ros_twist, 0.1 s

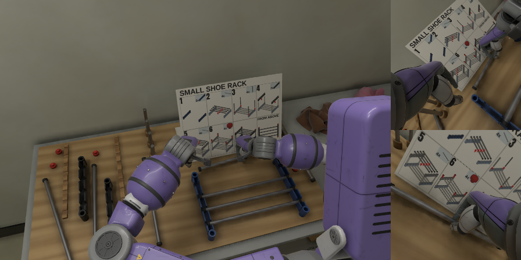R 578 -15 42, 0 0 -100, 100 1 0, 0, tips 15 35 124, 16 58 125, 6 44 68, -10 41 60. L 547 199 143, 0 0 -100, -91 42 0, 12, tips 15 -28 124, 15 -66 125, 7 -43 74, -10 -40 66. Base. Camera 18 352 982, 60 -19 -77, -26 -96 3

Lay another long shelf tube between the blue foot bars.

right_twist: {linear: {x: -0.101, y: 0.033, z: 0.130}, angular: {x: 0.00, y: 0.00, z: 0.00}}
right_gripper: {position: 0.000}
right_thumb: {thumb_x: 0.000, thumb_y: 0.000, thumb_z: 0.000}
right_index: {index_x: 0.000, index_y: 0.000, index_z: 0.000}
right_middle: {middle_x: 0.000, middle_y: 0.001, middle_z: -0.014}
right_ring: {ring_x: 0.000, ring_y: 0.005, ring_z: -0.015}
left_twist: {linear: {x: 0.000, y: 0.000, z: 0.000}, angular: {x: 0.00, y: 0.00, z: 0.00}}
left_gripper: {position: 0.011}
left_thumb: {thumb_x: 0.000, thumb_y: 0.000, thumb_z: 0.000}
left_index: {index_x: 0.000, index_y: 0.000, index_z: 0.000}
left_middle: {middle_x: 0.000, middle_y: 0.000, middle_z: 0.000}
left_ring: {ring_x: 0.000, ring_y: 0.000, ring_z: 0.000}
cmd_vel: {linear: {x: 0.000, y: 0.000}, angular: {z: 0.00}}
